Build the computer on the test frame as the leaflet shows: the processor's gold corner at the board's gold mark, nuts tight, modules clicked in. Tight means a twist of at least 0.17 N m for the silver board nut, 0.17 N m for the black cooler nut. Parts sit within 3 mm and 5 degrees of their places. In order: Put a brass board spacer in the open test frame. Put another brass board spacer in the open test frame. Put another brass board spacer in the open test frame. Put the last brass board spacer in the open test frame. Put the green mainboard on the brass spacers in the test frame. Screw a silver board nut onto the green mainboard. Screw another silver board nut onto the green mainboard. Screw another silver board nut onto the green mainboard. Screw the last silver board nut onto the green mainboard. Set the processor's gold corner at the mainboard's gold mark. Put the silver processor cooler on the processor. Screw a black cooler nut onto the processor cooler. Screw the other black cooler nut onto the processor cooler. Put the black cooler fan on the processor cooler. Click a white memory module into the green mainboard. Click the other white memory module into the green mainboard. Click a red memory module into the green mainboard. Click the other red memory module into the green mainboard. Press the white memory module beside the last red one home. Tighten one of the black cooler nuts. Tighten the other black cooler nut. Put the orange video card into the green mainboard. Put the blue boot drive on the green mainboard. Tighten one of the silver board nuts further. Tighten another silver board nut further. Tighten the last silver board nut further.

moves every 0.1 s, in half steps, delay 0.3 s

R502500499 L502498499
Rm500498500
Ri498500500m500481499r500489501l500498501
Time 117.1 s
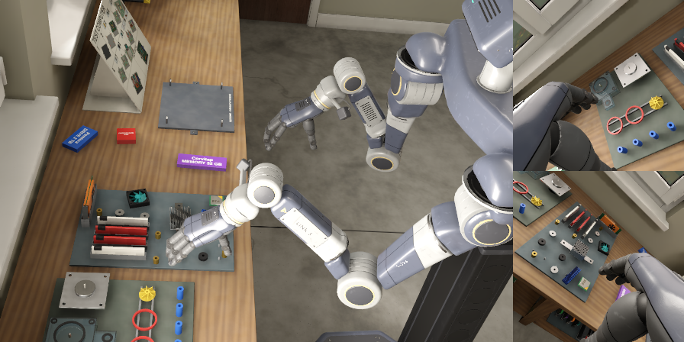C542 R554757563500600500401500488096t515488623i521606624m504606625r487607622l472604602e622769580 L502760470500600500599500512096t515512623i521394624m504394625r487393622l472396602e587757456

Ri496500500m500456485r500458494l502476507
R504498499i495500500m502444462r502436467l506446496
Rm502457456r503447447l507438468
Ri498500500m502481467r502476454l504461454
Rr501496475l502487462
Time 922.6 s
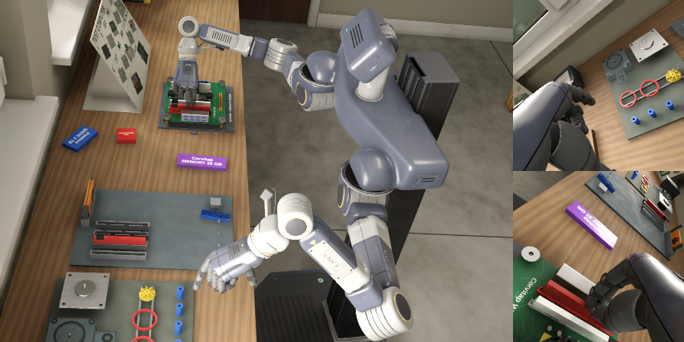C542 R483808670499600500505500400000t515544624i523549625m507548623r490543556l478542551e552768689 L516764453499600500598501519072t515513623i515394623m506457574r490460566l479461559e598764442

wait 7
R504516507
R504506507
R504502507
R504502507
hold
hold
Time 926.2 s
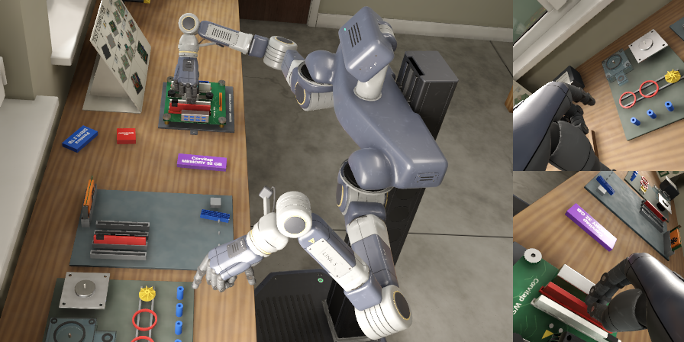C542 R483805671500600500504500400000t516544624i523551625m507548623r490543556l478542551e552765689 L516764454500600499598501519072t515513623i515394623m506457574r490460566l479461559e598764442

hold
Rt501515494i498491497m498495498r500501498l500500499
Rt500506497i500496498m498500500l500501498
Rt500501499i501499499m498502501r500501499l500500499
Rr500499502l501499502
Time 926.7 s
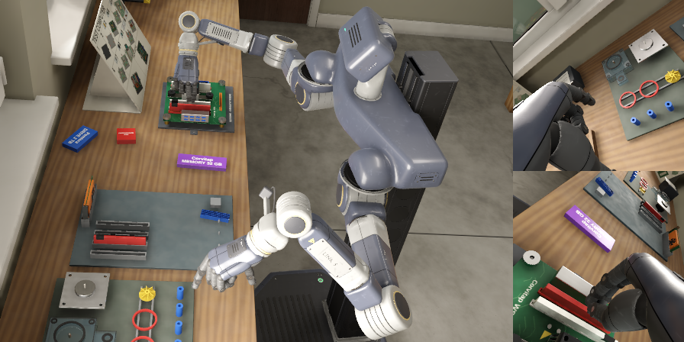C542 R483804671500600500505500400000t516544624i523551625m507548624r490543556l478542551e552765689 L516764454500600499598501519072t515513623i515394623m506457574r490460566l479461559e599764442

Ri500499500r500498504l501498504
Rr500498504
Rr500499503
Rr500500502l501500501
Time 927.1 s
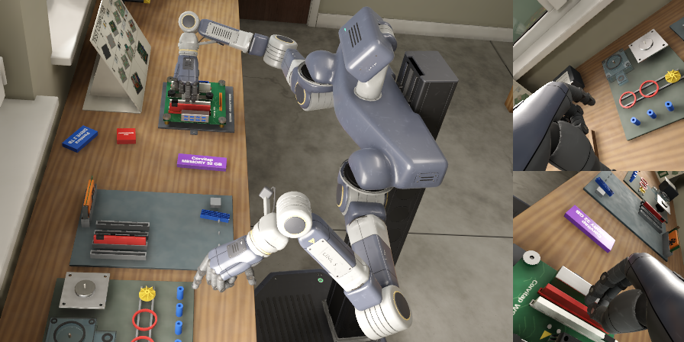C542 R483805671500600500505500400000t516543623i524551625m505549624r490542557l478541552e552765689 L516764454500600499598501519072t515513623i515394623m506457574r490460566l479461559e599764442

Rl501500501
hold
Rm501500500
hold
Ri499498499
Rt500503499
hold
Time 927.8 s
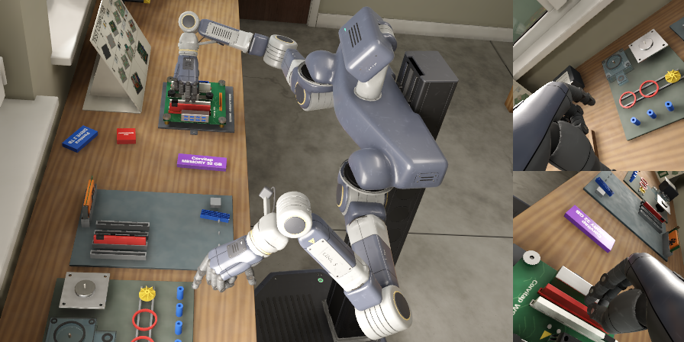C542 R483805671500600500505500400000t516542623i524551626m505549624r490542560l479541554e552765689 L516764454500600499598501519072t515513623i515394623m506457574r490460566l479461559e599764442

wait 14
R496488476
R490478449498500501500t500501500i499500500m500502501r500499501l501499501
R485482423499500503500t500495500i500505500m500507501r500500502l501499502
R480494405499500503500t500490500i501510500m500511501r500500502l500499504e480506492
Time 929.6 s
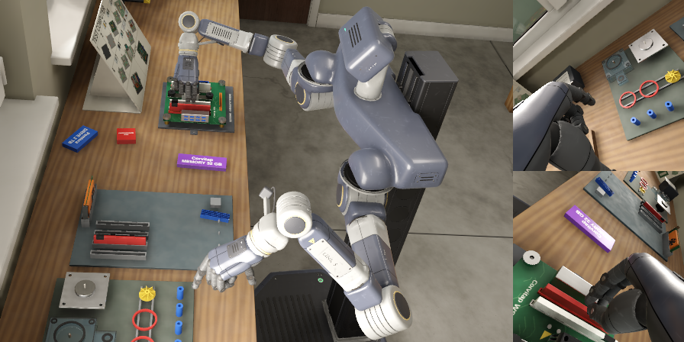C542 R483804669500600500504500400000t516542623i524551625m506549624r490542560l479541554e552765689 L516764454500600499598501519072t515513623i515394623m506457574r490460566l479461559e599764442

R477498397498500504500t500489501i501510501m500511501r500500502e473506489
R478498399i500507500r500500502l500500503e468508485
R480498398499500503500t500497500r500500502e463508481
R480500398498500504500t499500500r500500502e459506479
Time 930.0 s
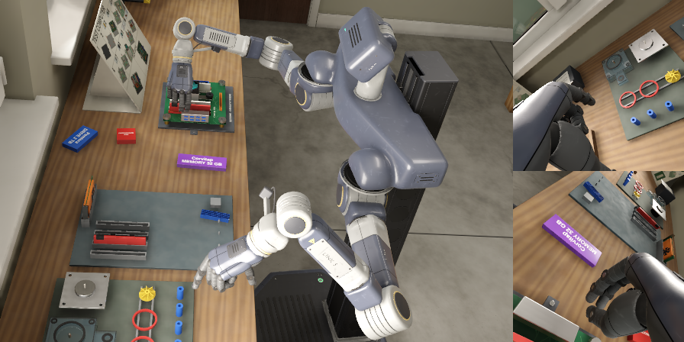C542 R478802650498600499505499400010t516535624i525559625m506559625r490541563l479539558e547766687 L516764454500600499598501519072t515513623i515394623m506457574r490460566l479461559e598764442

R480500398498500504500e458504477
R480498398498500504500r500499501e452502472
R478498399r500499501e449502467
R478500399498502504500e447498463
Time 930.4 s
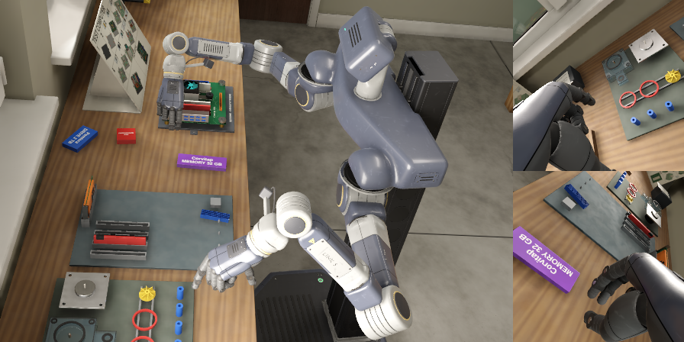C542 R473802627496600499505499400015t515532624i524562625m506562626r490541565l479539559e538767683 L516764454500600499598501519072t515513623i515394623m506457574r490460566l479461559e599764442

R477498397e446496459
R478498399498500504500e444494453
R479498401e446494447
R479498401498500504500e448494444
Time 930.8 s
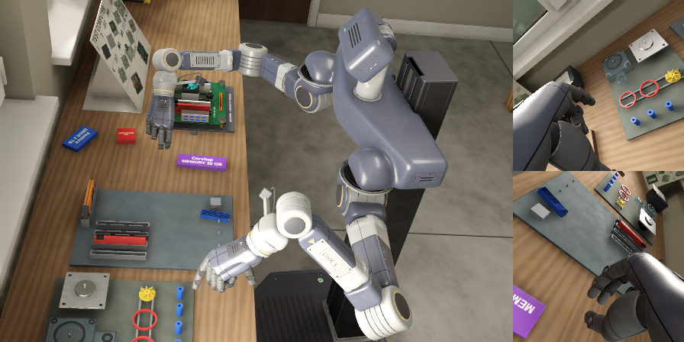C542 R467801603494600498504498400015t515532624i524562625m506562626r490540566l479539559e526766675 L516764454500600499598501519072t515513623i515394623m506457574r490460566l479461559e599764442

R478498399499500506500e449494438
R478500399e450490432
R478500399498500504500e455492429
R478498399498500504500e459490424
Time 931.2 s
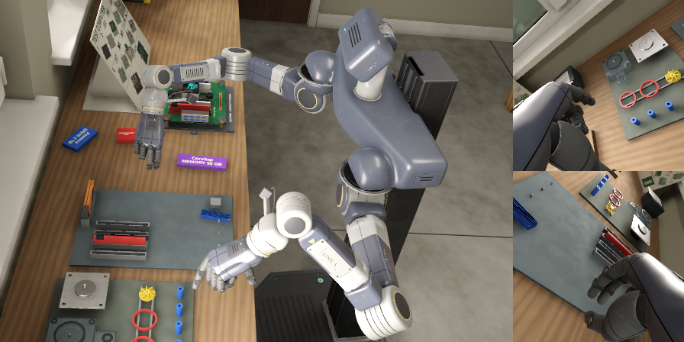C542 R462801580492600497504498400015t515532624i524562625m506562626r490540566l479539559e514765662 L516764454500600499598501519072t515513623i515394623m506457574r490460566l479461559e599764442

R479496401498500504500e463490419
R479498401498500504500e468488416
R478498399498500504500
R478500399
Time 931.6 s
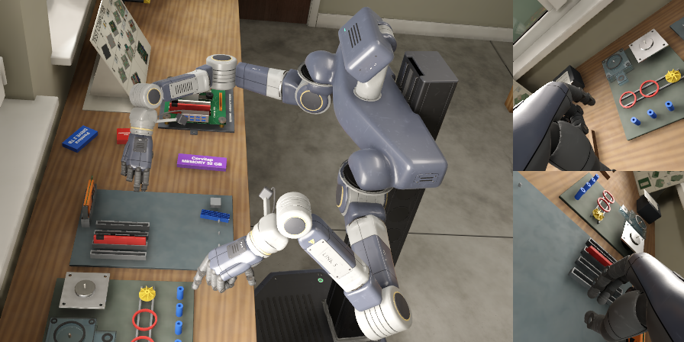C542 R457801557490599497505497400015t515532624i524562625m506562626r490540566l479539559e505762645 L516764454500600499598501519072t515513623i515394623m506457574r490460566l479461559e599764442

R480504402498500504500
R482512411499502506500
R487530441
R496542472e505512468
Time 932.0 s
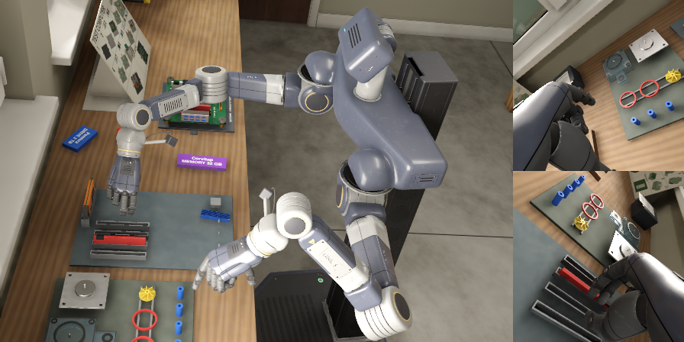C542 R451802534489599496505496400015t515532624i524562625m506562626r490540566l479539559e500760623 L516764454500600499598501519072t515513623i515394623m506457574r490460566l479461559e599764442

R498530494
R499510503
R502500503498500501500
hold
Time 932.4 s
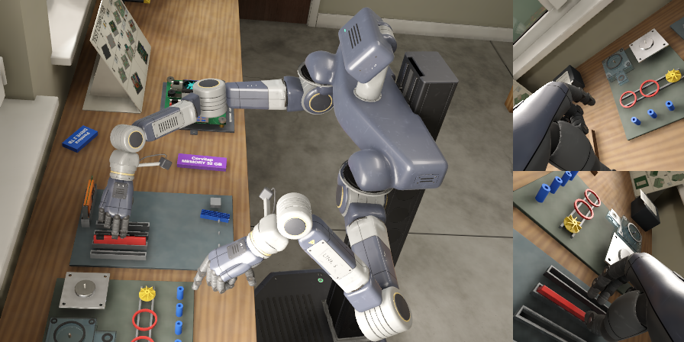C542 R449809525487599496504497400015t515532624i524562625m506562626r490540566l479539559e500762613 L516764454500600499598501519072t515513623i515394623m506457574r490460566l479461559e599763442

hold
hold
hold
R501498504
hold
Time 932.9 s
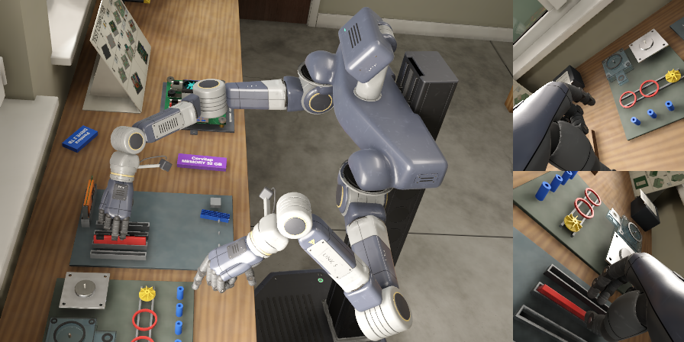C542 R449809525486599495504496400015t515532624i524562625m506562626r490540566l479539559e500762614 L516764454500600499598501519072t515513623i515394623m506457574r490460566l479461559e599764442

hold
R502498503
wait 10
R503508505
R504516507497498499500
R503520505
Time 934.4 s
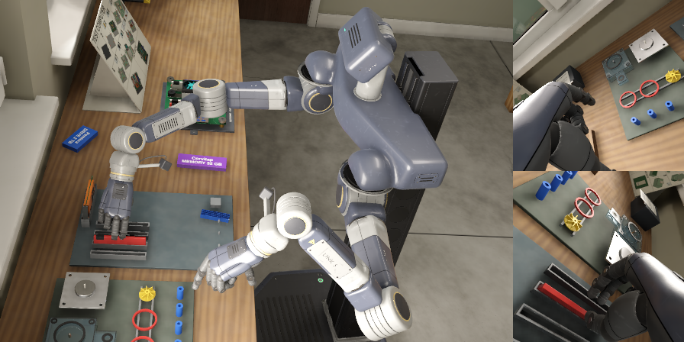C542 R449809526486599495504496400015t515532624i524562625m506562626r490540566l479539559e500762614 L516764454500600499598501519072t515513623i515394623m506457574r490460566l479461559e599764442

R502520503498500501500
R501518502
R501514502
hold
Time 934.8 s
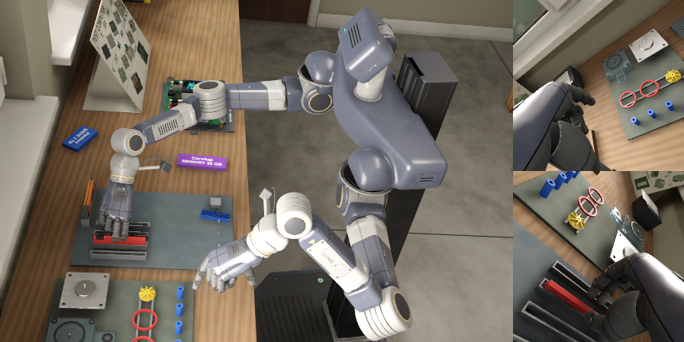C542 R449813526487599494505495400015t515532624i524562625m506562626r490540566l479539559e501765615 L516764454500600499598501519072t515513623i515394623m506457574r490460566l479461559e599764442

hold
hold
hold
Rm500499500
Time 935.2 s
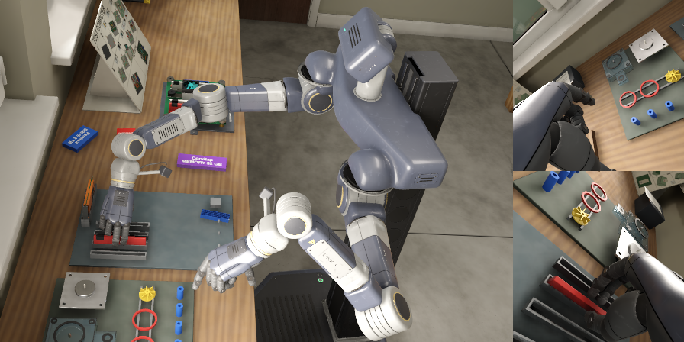C542 R449816526486599494505495400015t515532624i524562625m506562626r490540566l479539559e501767615 L516764454500600499598501519072t515513623i515394623m506457574r490460566l479461559e599764442

Rt500505500i500495500m500494500
hold
R502500503i500495500m500494499
Rt500504500i500495500m500494499
Rt500499500i500495500m500497500
Rt500501500i500498500m500499500
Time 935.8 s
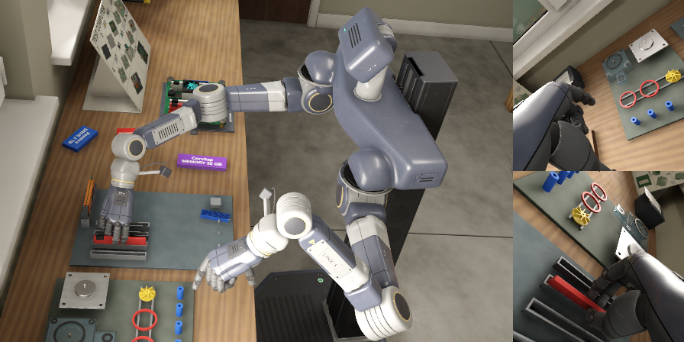C542 R449816526486599494505495400006t515536624i524557625m506557626r490540566l479539559e501767615 L516764454500600499598501519072t515513623i515394623m506457574r490460566l479461559e599764442

Rt501509497i499497498m500497498r500500499
Rt502516494i498495497m500494496r500500497l500500497
Rt502520492i498492496m500492495
Rt502518493r500500497l501500497
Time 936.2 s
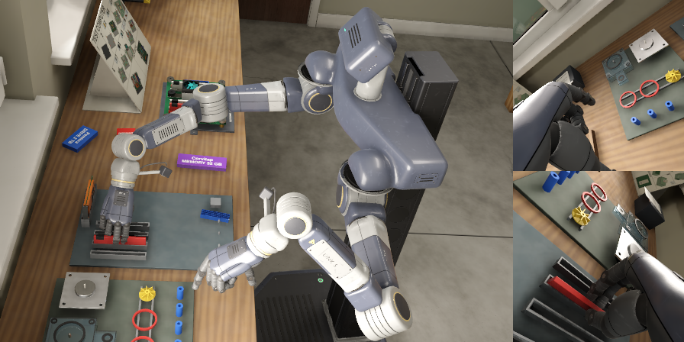C542 R449816526486599494505495400004t515536625i524555626m506555626r490540566l479539559e501767615 L516764454500600499598501519072t515513623i515394623m506457574r490460566l479461559e599764442

Ri498491497m499491496r500500497l501501498
Rl501501498
Rr500500497l500500498
Rr500500497l500500498
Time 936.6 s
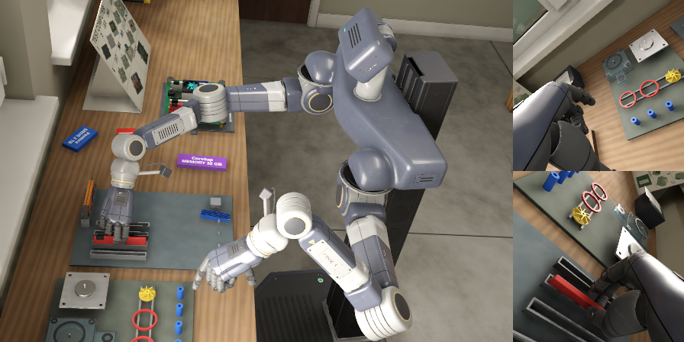C542 R449816526486599494505495400002t515538624i524555625m507555625r490540561l479540556e501767615 L516764454500600499598501519072t515513623i515394623m506457574r490460566l479461559e599764442

hold
Rr500501498l500501498
hold
hold
Rr500501499l500501499
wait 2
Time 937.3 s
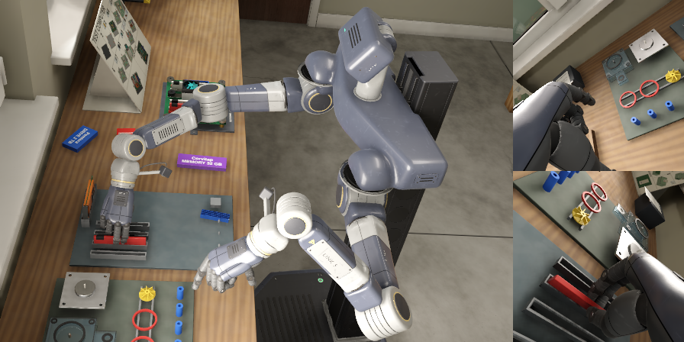C542 R449816526486599494505495400002t515538624i524555625m507555625r490542557l478542551e501767615 L516764454500600499598501519072t515513623i515394623m506457574r490460566l479461559e599764442

Rr499501499l500500499
hold
R501496502
R501476502
R502446503
R506420508e494460509
R510406515498498501500e492450517
R518408534497496502500
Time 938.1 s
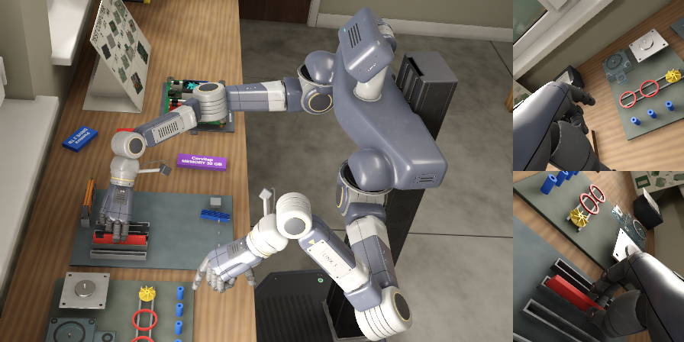C542 R449810526486599494505495400002t515538624i524555625m507555625r490542556l478542551e500764615 L516764454500600499598500519072t515513623i515394623m506457574r490460566l479461559e599764442

R529422558497494502500
R537442576498494501500
R545462588498496501500
R548480593498496501500e523506595
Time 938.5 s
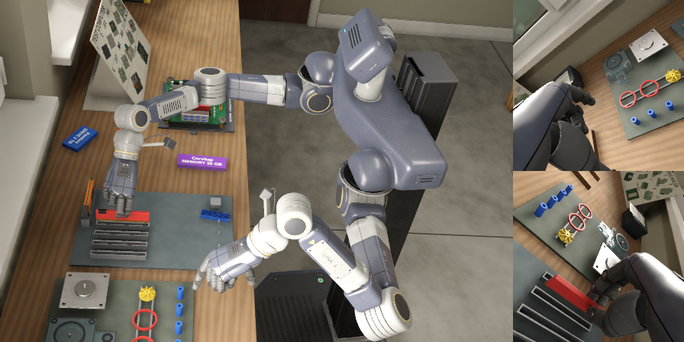C542 R453791533485599492508493401002t515538624i524555625m507555625r490542556l478542551e500756625 L516764454500600500598501519072t515513623i515394623m506457574r490460566l479461559e599764442

R549490595498494501500e532512594
R549496595498494501500e538518590
R547500596498494501500e543518586
R547502596498494501500e550520582
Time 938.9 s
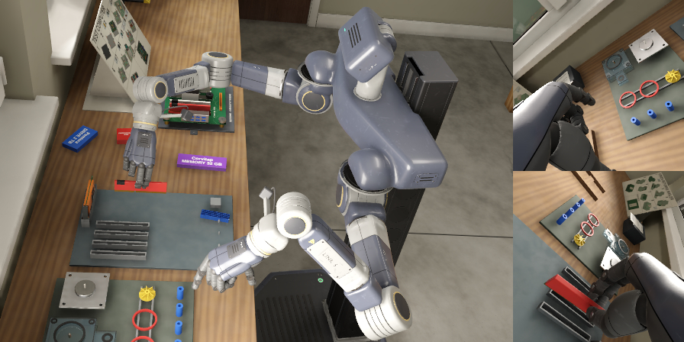C542 R463785553483598490511492401002t515538624i524555625m507555625r490542556l478542551e505757647 L516764454500600499598501519072t515513623i515394623m506457574r490460566l479461559e599763442

R549500595498496501500e557522578
R549500595497496502500e565528572
R549500595497494502500e567526564
R541508583498494501500t502516494m499490495r500501499
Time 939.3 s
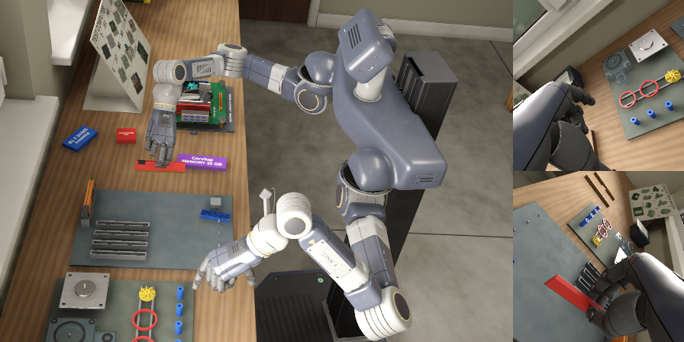C542 R473785574482598488515491402002t515538624i524555625m507555625r490542556l478542551e516761666 L516764454500600499598501519072t515513623i515394623m506457574r490460566l479461559e599764442

R532520565
R521518539500498500500
hold
R501500502
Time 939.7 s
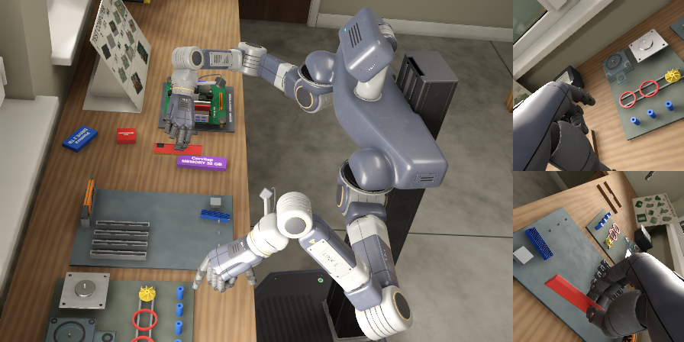C542 R482787592481597486518489402002t515538624i524555625m506555625r490543556l478542551e531768678 L516764454500600499598501519072t515513623i515394623m506457574r490460566l479461559e599764442

hold
hold
hold
hold
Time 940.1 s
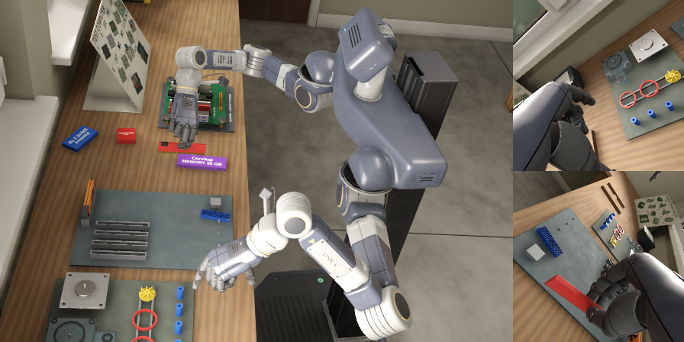C542 R483789594481597486519490402002t515538624i524555625m506555625r490543556l478542551e532769679 L516764454500600499598500519072t515513623i515394623m506457574r490460566l479461559e599764442

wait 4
B500498500
B499492498
B499482496
R502500506 B498472494
B498463493
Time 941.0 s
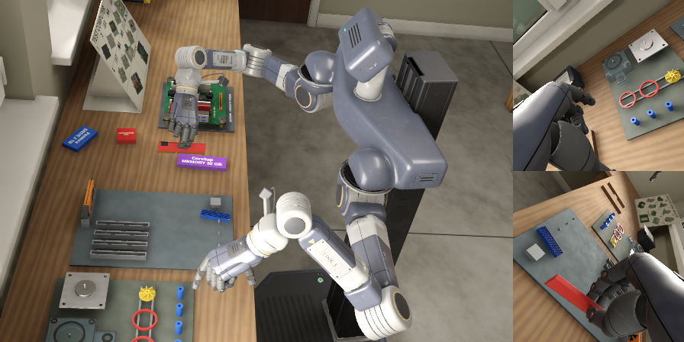C542 R483788594481597486519490402002t515538624i524555625m506555625r490543556l478542551e532769680 L516765455500600500598500518072t515513623i515394623m506457574r490460566l479461559e598764443

B497456491
B496449489
B495443488
B495439487
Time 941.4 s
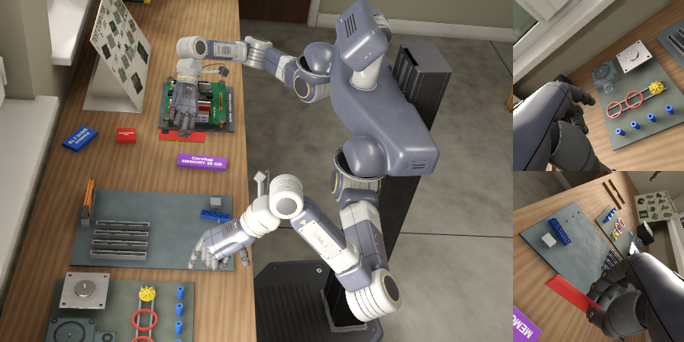C542 R482789613480597487516490402002t515538624i524555625m506555625r490543556l478542551e533769697 L511764473500600499599501516072t515513623i515394623m506457574r490460566l479461559e593763459

B495436486
B495434486
B496434487
B496436487
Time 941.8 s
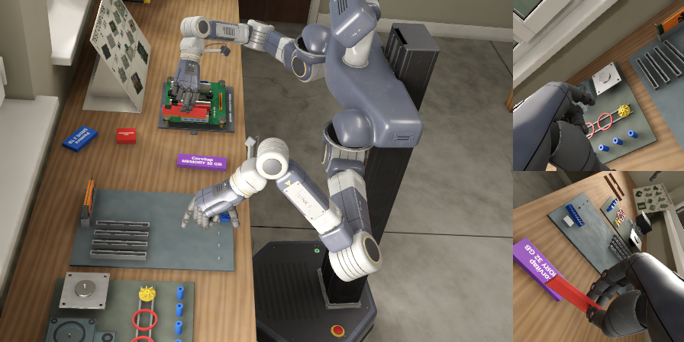C542 R481789645480597487512490401002t515538624i524555625m506555625r490543556l478542551e536769727 L505764504500600499599501512072t515513623i515394623m506457574r490460566l479461559e586764486

B495439487
B495443487
B496448489
B497455491
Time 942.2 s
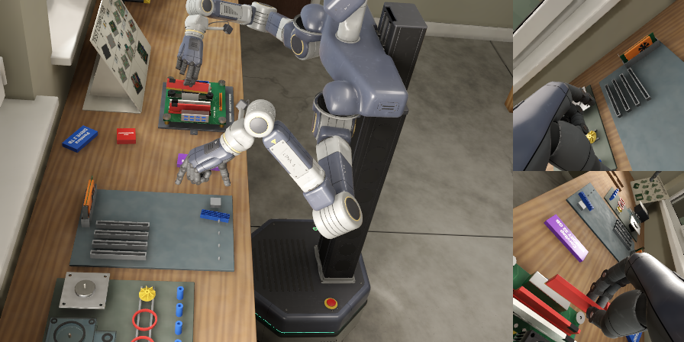C542 R481789679479597488508490401002t515538624i524555625m506555625r490543556l478542551e539769759 L499764537500600499600500508072t515513623i515394623m506457574r490460566l479461559e580764516

B497463492
B498472494
Rt501515495 B499481496
B500491498
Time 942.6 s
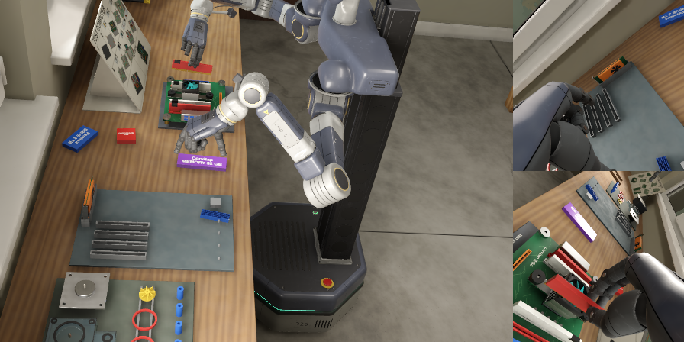C542 R482789704479597488505489401002t515538624i524555625m506555625r490543556l478542551e543769781 L496764561500600499600501505072t515513623i515394623m506457574r490460566l479461559e576764537

hold
hold
hold
hold
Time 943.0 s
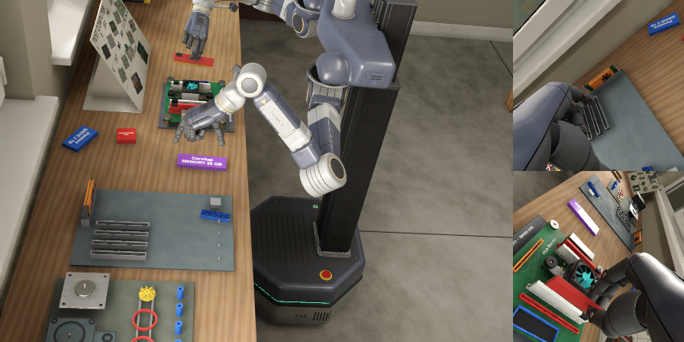C542 R483789710479597489505489401002t515538624i524555625m506555625r490543556l478542551e543769787 L495764567500600499600501504072t515513623i515394623m506457574r490460566l479461559e575764543

hold
hold
hold
hold
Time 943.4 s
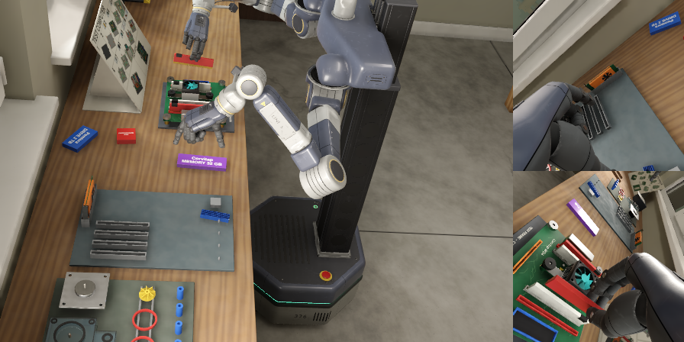C542 R483789709479597489505490401002t515538624i524555625m506555625r490543556l478542551e544769786 L495764566499600499600501504072t515513623i515394623m506457574r490460566l479461559e575764542

hold
hold
hold
hold
hold
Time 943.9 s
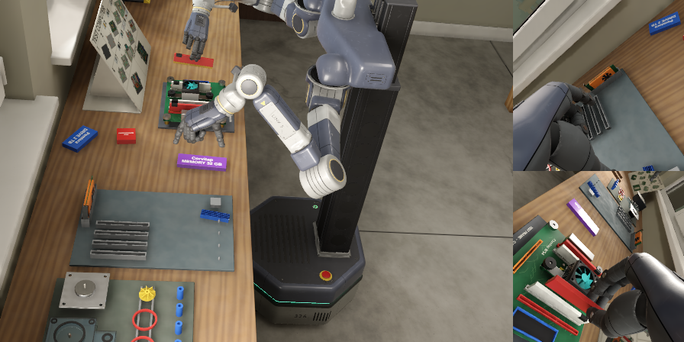C542 R483789709479597489505490401002t515538624i524555625m506555625r490543556l478542551e544769787 L495764566500600499600501504072t515513623i515394623m506457574r490460566l479461559e575764542

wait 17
R503478501
R503458501
R503454501
R501468502
R501518502e502506499
R501566502e518534502
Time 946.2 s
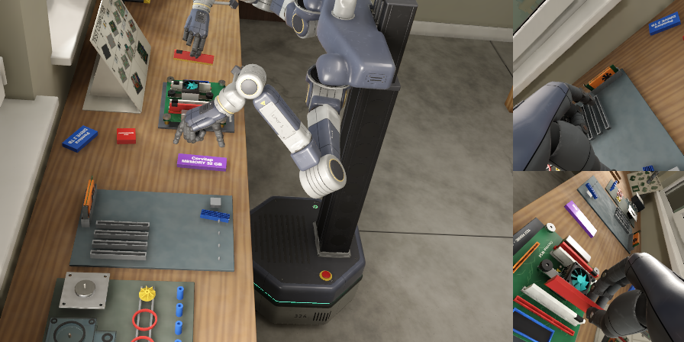C542 R483783709479597489505490401002t515538624i524555625m506555625r490543556l478542551e542765786 L495764566499600499600501504072t515513623i515394623m506457574r490460566l479461559e575764542

R499584503e521550498
R501582502e518548495
R501568502e517538496
R503550501
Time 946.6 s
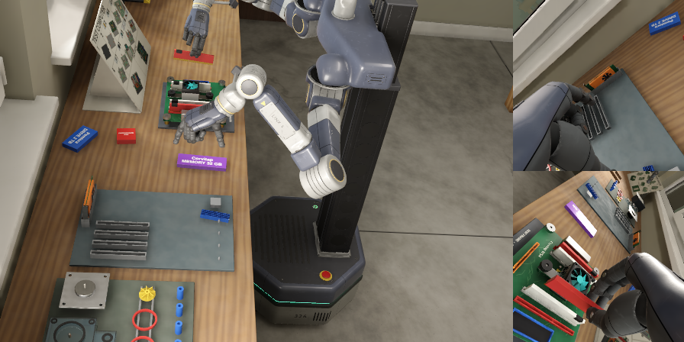C542 R482790710479597489504490401002t515538624i524555625m506555625r490543556l478542551e544771786 L495764566499600499600501504072t515513623i515394623m506457574r490460566l479461559e575764542

R503526501
hold
hold
hold
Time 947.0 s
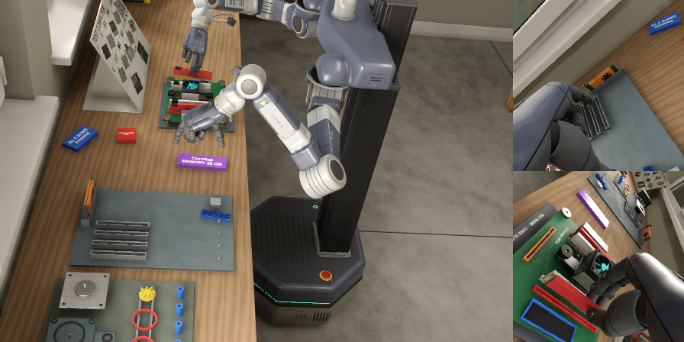C542 R482804710479597489505490401002t515538624i524555625m506555625r490543556l478542551e547777785 L495764566499600499600501504072t515513623i515394623m506457574r490460566l479461559e575764542

hold
hold
R503500501
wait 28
R499502498
R498506497500498500500i499493497
R498508497501498502500
R499510496501498502500
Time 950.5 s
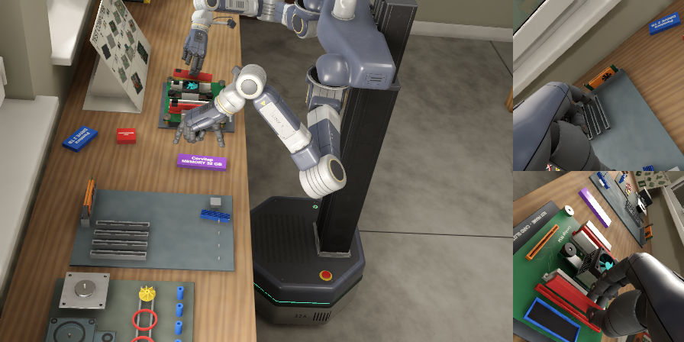C542 R482804710479597489505490401002t515538624i524555625m506555625r490543556l478542551e547778785 L495764566499600499600501504072t515513623i515394623m506457574r490460566l479461559e575764542

R499510496
R501510497
R503508501
R501508502
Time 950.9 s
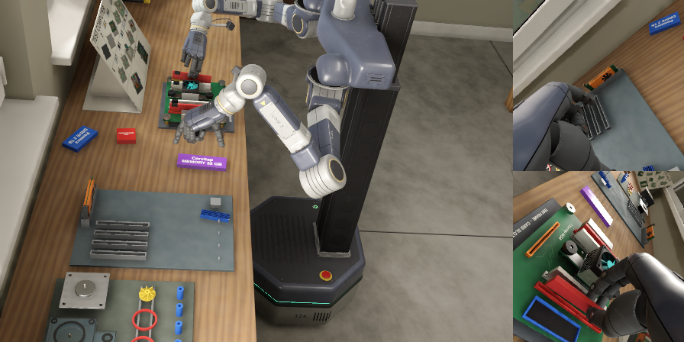C542 R482806709479597489506490401002t515538624i525555625m506555625r490543556l478542551e546779785 L495764566500600499600501504072t515513623i515394623m506457574r490460566l479461559e575764542

R501508502
R503506501
R503504501
R504504499
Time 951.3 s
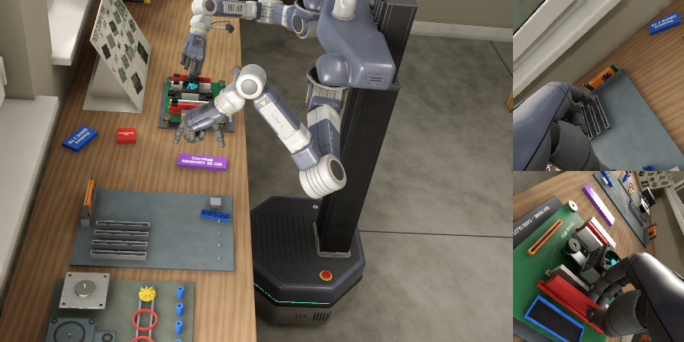C542 R481809708479597489506490401002t515538624i525555625m506555625r490543556l478542551e547780784 L495764566499600499600501504072t515513623i515394623m506457574r490460566l479461559e575764542

hold
R504502502
hold
Rt503516494i498494498
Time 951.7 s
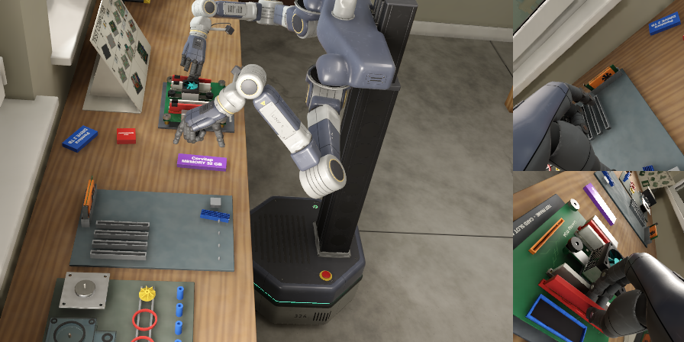C542 R482809708479597489506490401002t515537624i525554625m506554625r490543556l478542551e547780784 L495764566499600499600501504072t515513623i515394623m506457574r490460566l479461559e575764542

R503500501502498499500
hold
R502502499500500500500
hold
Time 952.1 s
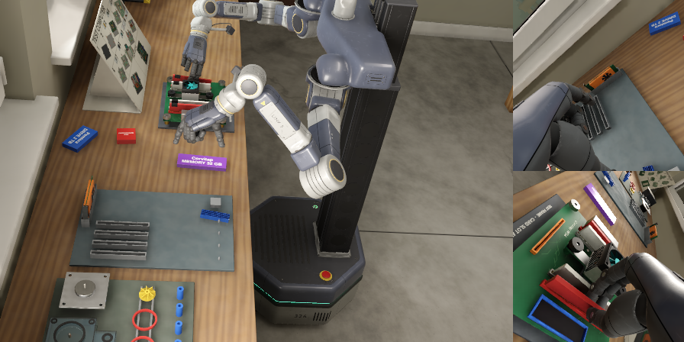C542 R482810709478597489506490401002t515537624i524555625m506554625r490543556l478542551e547780784 L495764566500600499600501504072t515513623i515394623m506457574r490460566l479461559e575764542

hold
hold
R503496501
R503490501
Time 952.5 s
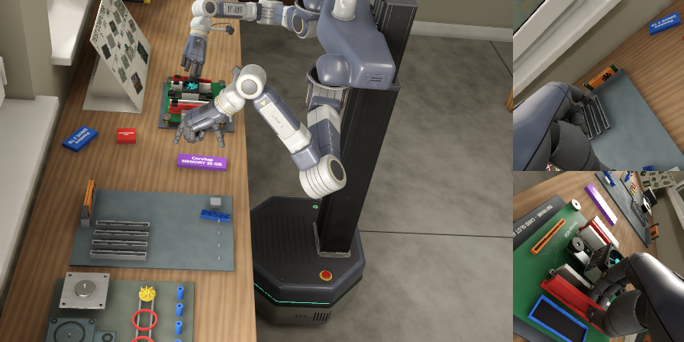C542 R482810708479597490506491401002t515538624i524555625m506554625r490543556l478542551e547780784 L495764566499600499600501504072t515513623i515394623m506457574r490460566l479461559e575764542

R503486501
R501484502e495486503
hold
hold
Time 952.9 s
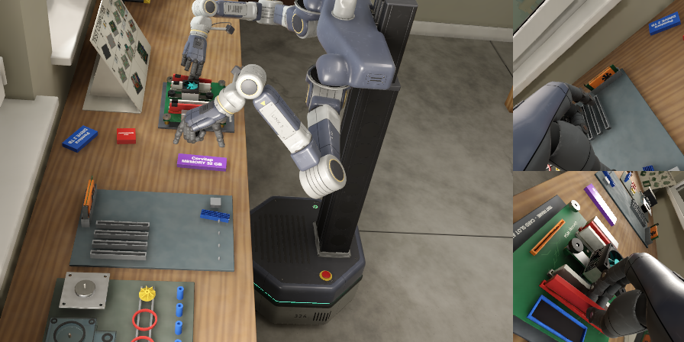C542 R482808708479597490506491401002t515538624i524555625m506554625r490543556l478542551e547780784 L495764566500600499600500504072t515513623i515394623m506457574r490460566l479461559e575764542

hold
hold
hold
hold
